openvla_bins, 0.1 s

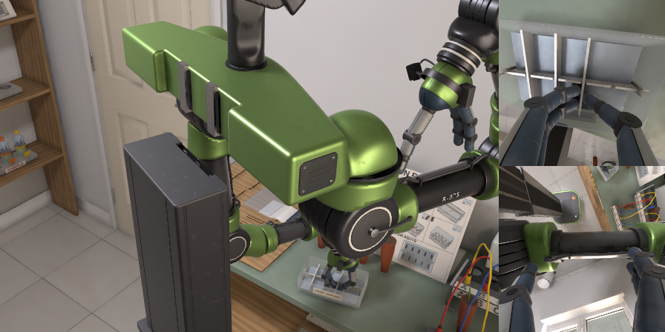R 299 -22 935, 0 85 53, 85 -28 45, 126, tips 0 -75 146, 12 74 147, -12 74 147. L 265 364 1743, -7 83 56, 92 27 -27, 5, tips 0 11 145, 12 -11 146, -12 -11 146. Base. Camera 2128, 0 -84 -54

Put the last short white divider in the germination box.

128 128 128 128 128 128 255 128 128 128 128 128 128 128 128 128 128 128 128 128 128 128 14 128 129 128 128 128 128 128 128 128 128 128 128
